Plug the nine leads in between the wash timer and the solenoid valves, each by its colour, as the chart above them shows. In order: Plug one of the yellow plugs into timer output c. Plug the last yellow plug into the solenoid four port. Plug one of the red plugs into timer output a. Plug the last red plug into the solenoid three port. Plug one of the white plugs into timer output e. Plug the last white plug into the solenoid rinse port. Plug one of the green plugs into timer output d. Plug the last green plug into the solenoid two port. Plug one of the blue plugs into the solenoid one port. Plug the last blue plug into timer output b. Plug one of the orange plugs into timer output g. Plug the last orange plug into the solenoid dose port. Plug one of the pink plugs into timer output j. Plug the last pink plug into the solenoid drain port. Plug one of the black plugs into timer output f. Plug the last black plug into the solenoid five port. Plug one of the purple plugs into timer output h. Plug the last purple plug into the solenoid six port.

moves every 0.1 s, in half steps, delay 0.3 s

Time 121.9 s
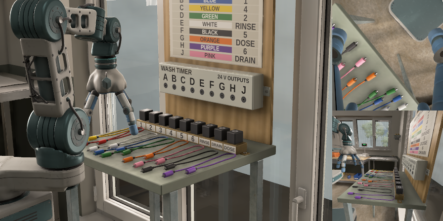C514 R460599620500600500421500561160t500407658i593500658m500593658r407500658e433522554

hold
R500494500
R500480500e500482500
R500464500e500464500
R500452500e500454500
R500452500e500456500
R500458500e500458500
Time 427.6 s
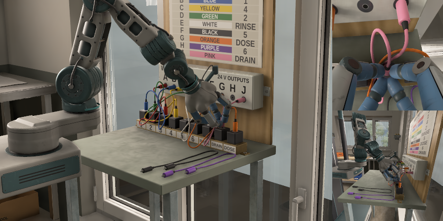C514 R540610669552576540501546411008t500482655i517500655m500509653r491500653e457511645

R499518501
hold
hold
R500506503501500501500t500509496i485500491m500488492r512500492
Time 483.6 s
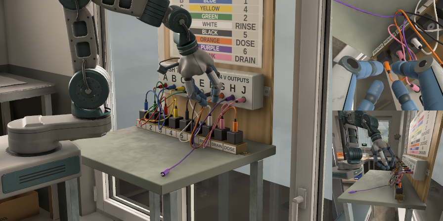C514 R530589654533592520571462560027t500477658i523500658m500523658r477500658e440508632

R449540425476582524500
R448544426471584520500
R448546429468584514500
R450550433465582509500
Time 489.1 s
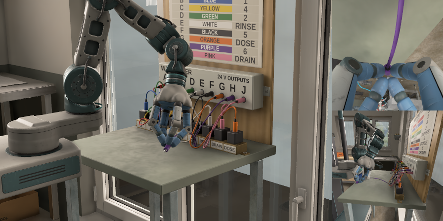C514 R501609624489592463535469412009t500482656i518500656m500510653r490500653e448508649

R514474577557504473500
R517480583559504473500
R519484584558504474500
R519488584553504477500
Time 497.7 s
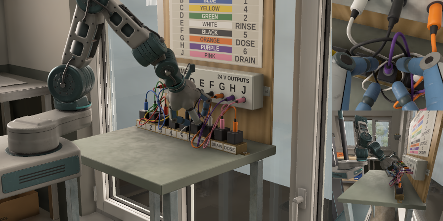C514 R522611686535576554531545417045t500467658i532500658m500532658r470500658e451512650

R449426452487506515500t500494503i509500504
R439422454480508519500
R434420454477508522500
R435424458476508524500t500499500
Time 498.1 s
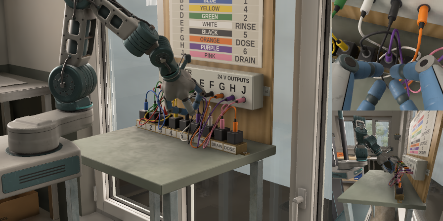C514 R516601679533579552529543415020t500477655i519500653m500517653r482500653e440508652

R441432461476508521500m500501500
R454448470480506517500
R469464480486504512500
R484480488492502509500
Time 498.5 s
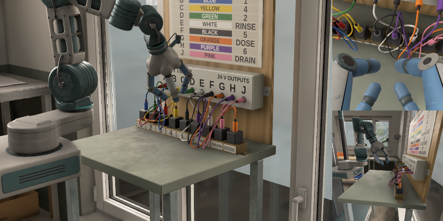C514 R503585669524590537519533408038t500471657i529500657m500529658r471500658e424508658

hold
hold
hold
hold
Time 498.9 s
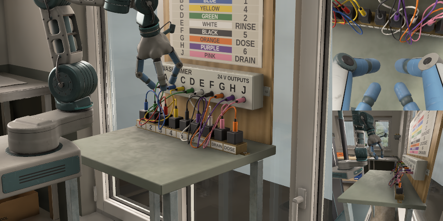C514 R496577664517595526513524404039t500471657i529500657m500529658r470500658e419509660

hold
hold
hold
hold
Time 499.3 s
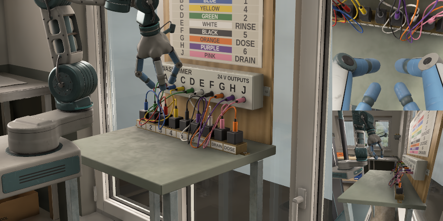C514 R496577664516595526513524404039t500471657i529500657m500529658r470500658e419509660

hold
hold
hold
hold
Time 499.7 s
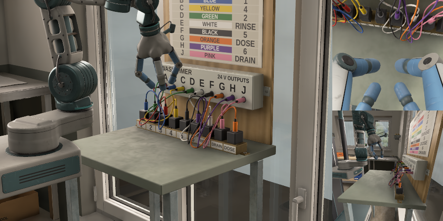C514 R496577664516595526513524404039t500471657i529500657m500529658r470500658e419509660

done
